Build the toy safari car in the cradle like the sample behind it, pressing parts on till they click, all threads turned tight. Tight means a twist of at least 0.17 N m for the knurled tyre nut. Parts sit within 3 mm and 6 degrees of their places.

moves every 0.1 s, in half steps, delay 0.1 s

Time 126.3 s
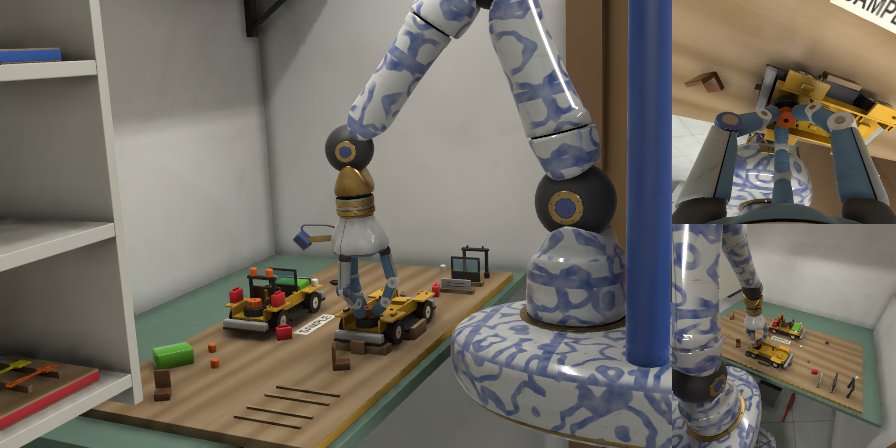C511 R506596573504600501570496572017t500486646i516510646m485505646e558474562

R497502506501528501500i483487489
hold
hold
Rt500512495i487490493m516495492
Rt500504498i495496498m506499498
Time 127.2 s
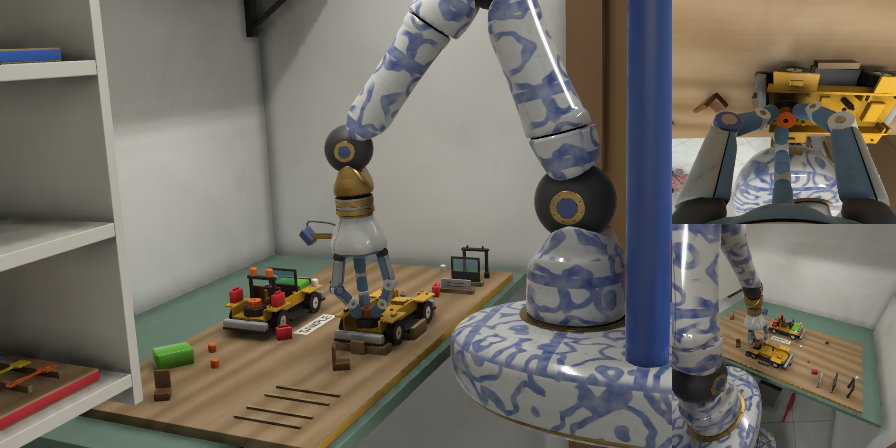C511 R505596573504600501583496555021t500484646i517511646m482507647e557474561

Rt500494499i505503500m497504499
Rt500492500i503502500m497505499
Rt500494501i502501500m498506500
hold
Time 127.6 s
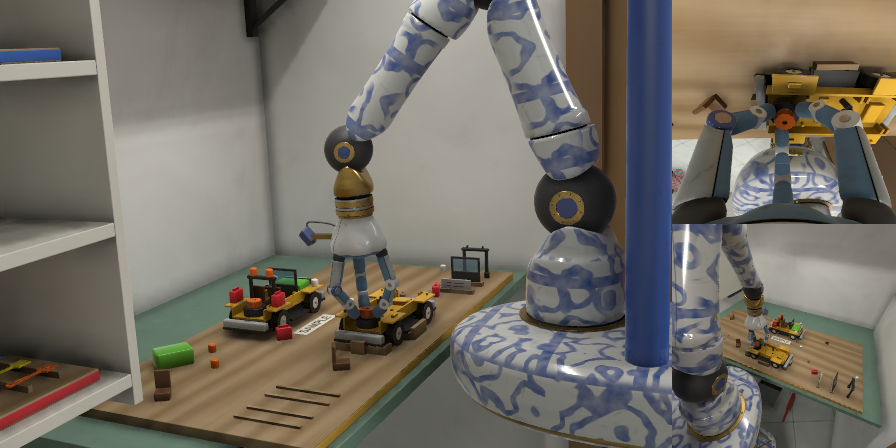C511 R505596574504600501583496555030t500479645i521513646m479510646e557474561

R500498500500498500500m500501500
R504500498500484500500
R510500498500466500500m500499500
R507500498497436500500
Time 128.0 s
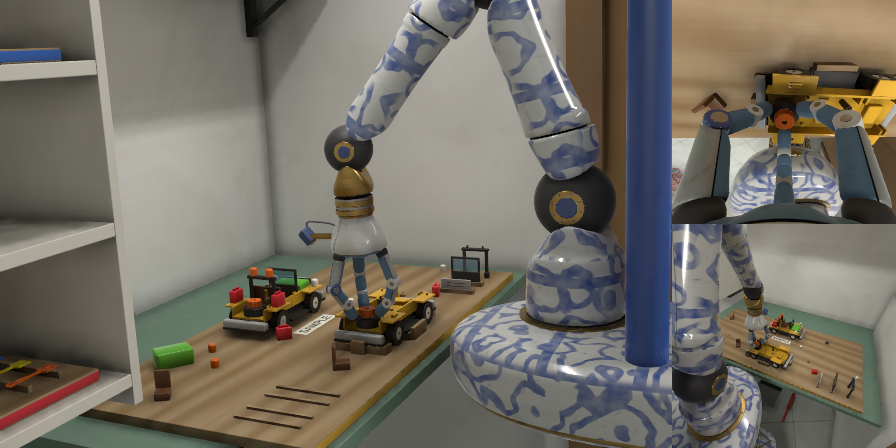C511 R506596574504600501581496559034t500475646i521513646m479513646e557474561

R503500500496408499500
R500502500496394499500
R500500500496390499500
R500500500496392499500
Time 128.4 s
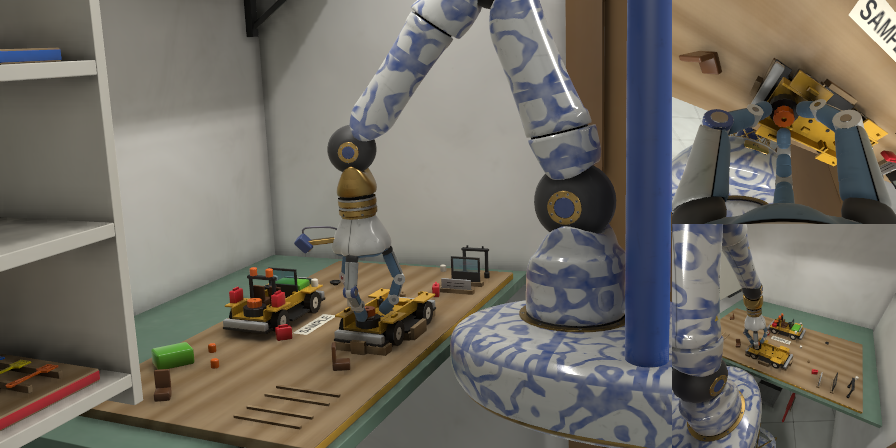C511 R506596574504600502534497594034t500475646i521513646m478512646e558474562

R500500500494392497500
R500500500494392497500e505502518
R500500500494392500500
R501500501494392500500
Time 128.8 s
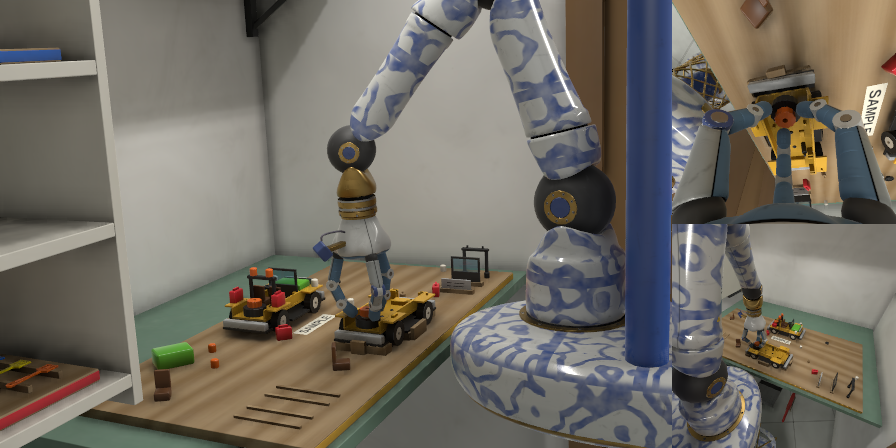C511 R506596573504600502457500590034t500475646i521513646m478512646e559474564

R500500500494392497500
R500500500494392497500
R500500500496392499500
R500500500496392499500
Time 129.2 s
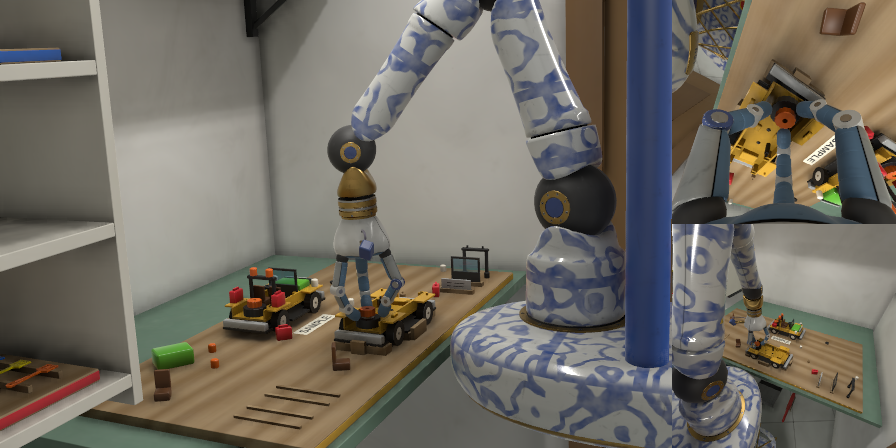C511 R506596574504600501406503533034t500475646i521513646m478512646e560474567

R500500500496392499500
R500500500496392499500
R500500500494392497500e505504524
R500500500494392497500
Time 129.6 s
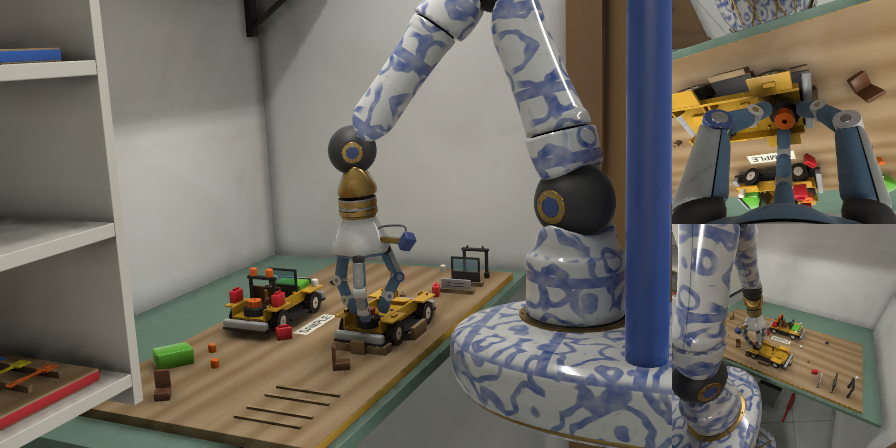C511 R506596574504600502410504457034t500475646i521513646m478512646e560475570

R501500501496390499500
R501498499496392499500
R500500500496392499500e507508534
R499500501494392497500
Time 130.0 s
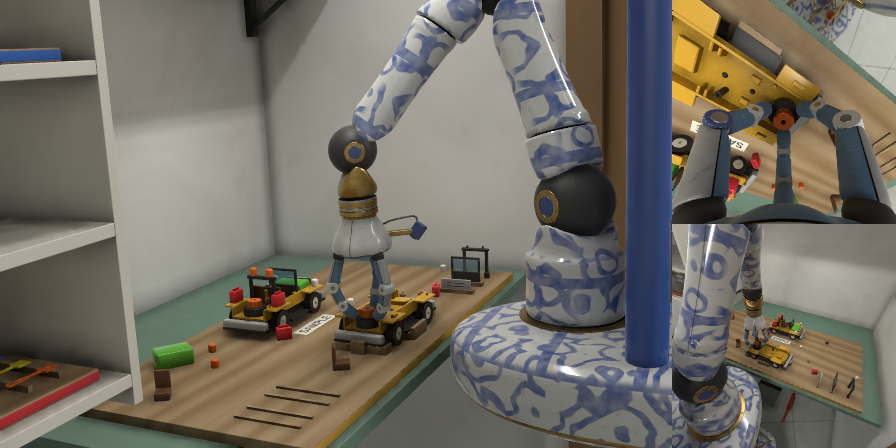C511 R507596573504600502467503406034t500475646i521513646m478512646e562476575

R500500500494392497500
R501500499496392499500
R500500500494392500500
R501500501493392499500
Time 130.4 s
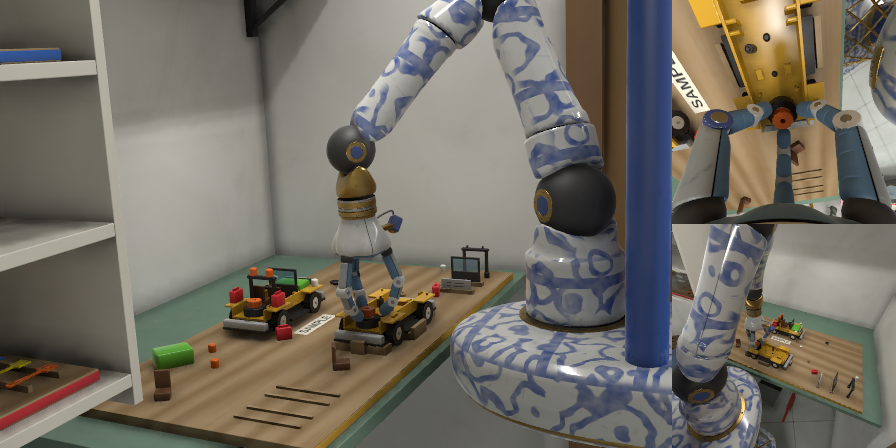C511 R506596573504600502544500410034t500475646i521513646m478512646e563478583

R501500501496400499500
R500500500497436500500
hold
R500500500500496500500
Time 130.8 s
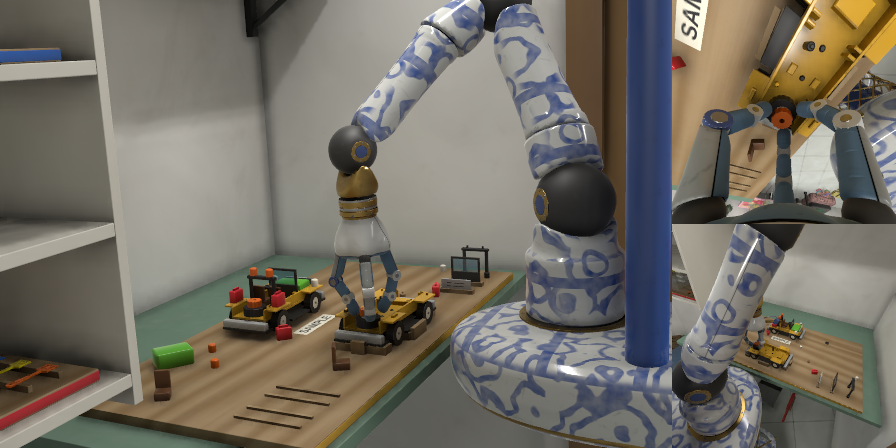C511 R507596574504600501590497457034t500475646i521513646m478512646e565482591

hold
Rt500502500i498499500m502499500
Rt500505500i496498500m504498500
hold
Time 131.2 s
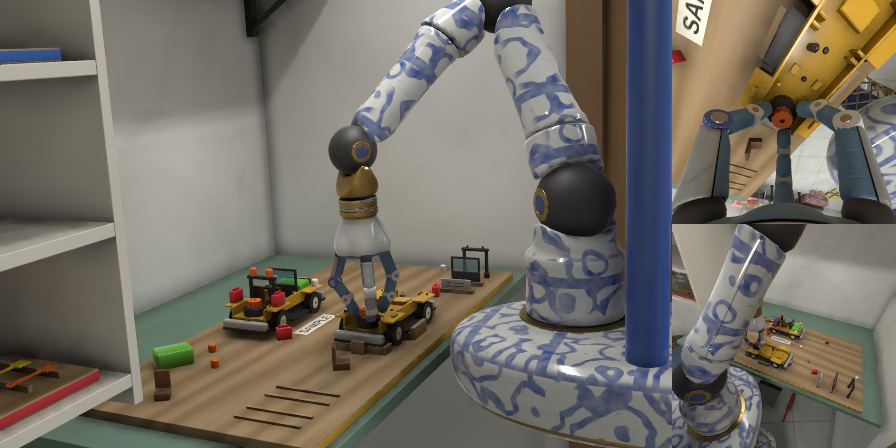C511 R507596574504600502591497458033t500476646i521513646m479512646e565482591

Rt500505500i496497500m504498500
Rt500499500i496497500m504498500
Ri496497500m504498500
Ri496498500m504498500
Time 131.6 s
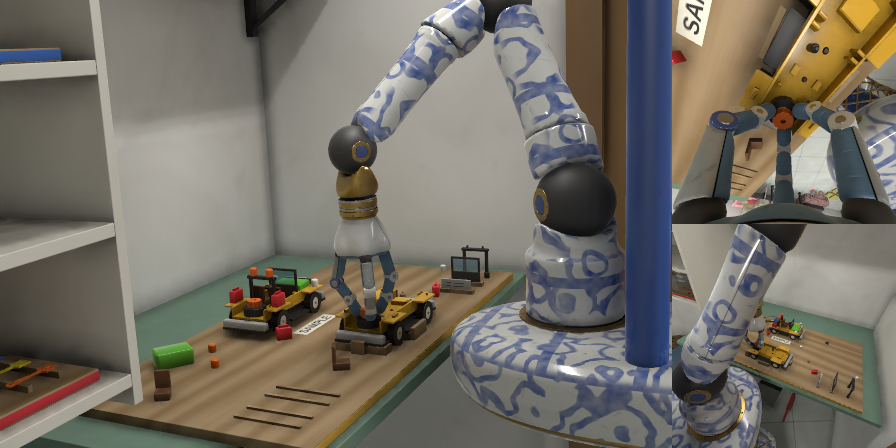C511 R507596574503600502591497458023t500480647i517510646m483510646e565482591

R500500500t500501500i499500500m501500500
Rt500507497i492496496m508496496
Rt500513494i485492491m515492491
R500500500500508500500t500516492i480489487m520489487
R500500500503544500500t500515493
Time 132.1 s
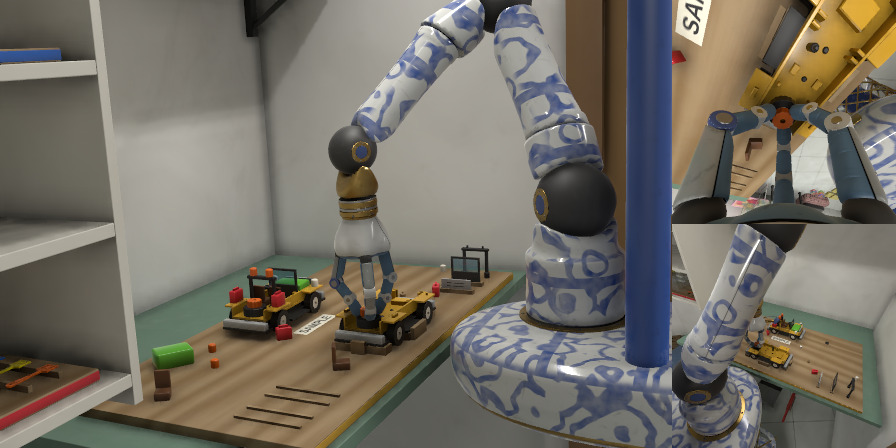C511 R507596574504600501591497458019t500481645i514508646m485508646e565482591

R500498500504584501500t500514494i481490489m519489489
R500498500504606501500i481491489
R500498500504612501500i480492489
R500498500504610501500
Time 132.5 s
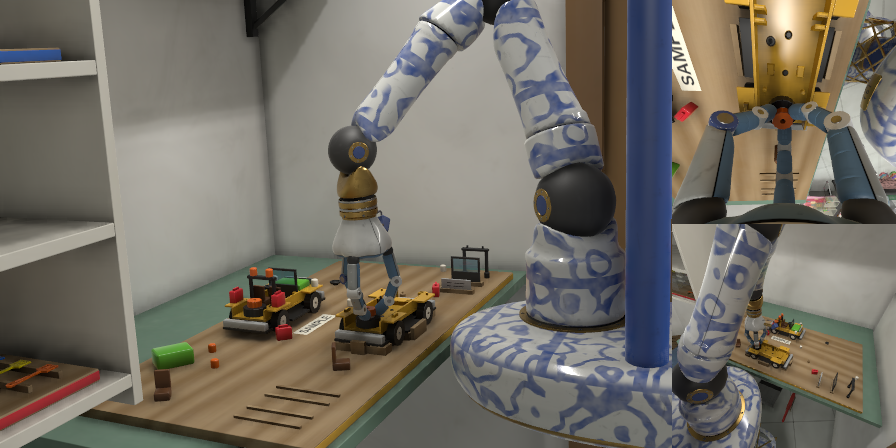C511 R507596573504600501551499414018t500482645i514506646m486509646e563479584

R500498500506610500500
R501498501506610500500
R500498503507610501500
R501498501506612503500i479492488m517487489
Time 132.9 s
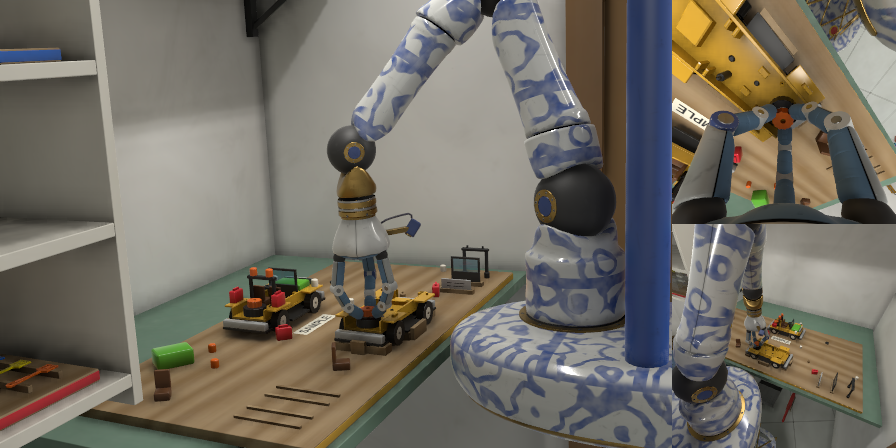C511 R506596573504600501473502404018t500482646i515507646m486510646e562476576

R501498501504610501500
R501500501506610500500
R501500501506610500500
R501500501506610500500i480493488
